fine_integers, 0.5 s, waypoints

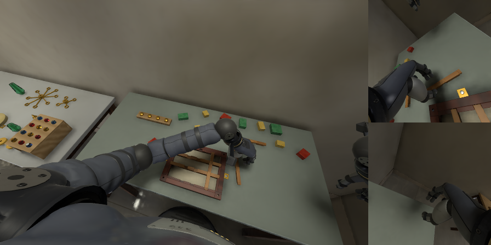R 358 -443 164, -1 0 -100, -17 -98 1, 35, tips 15 22 124, 24 71 125, 6 72 126, -10 40 66, -21 39 60. L 418 -141 48, -1 0 -100, -17 99 1, 33, tips 15 -23 124, 24 -71 126, 6 -71 125, -10 -40 66, -21 -39 60. Base. Camera 122 21 634, 58 17 -80, 28 -96 0
35826,-44254,16436,31246,-2740,-74,3466,1541,2205,12448,2372,7132,12520,621,7209,12558,-983,3995,6607,-2147,3882,5977,41803,-14113,4836,2602,-31173,-91,3310,1530,-2277,12437,2380,-7108,12552,644,-7066,12484,-978,-4017,6589,-2138,-3881,5983,0,0,0

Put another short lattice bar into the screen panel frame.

35787,-44262,16449,31246,-2743,-69,3427,1553,2203,12450,2369,7136,12518,617,7235,12555,-986,4001,6607,-2163,3877,5946,41821,-14095,2458,2747,-31302,22,2405,1530,-2777,12437,2380,-6508,12552,644,-6666,12484,-982,-4016,6588,-2117,-3882,5996,-1,0,-4
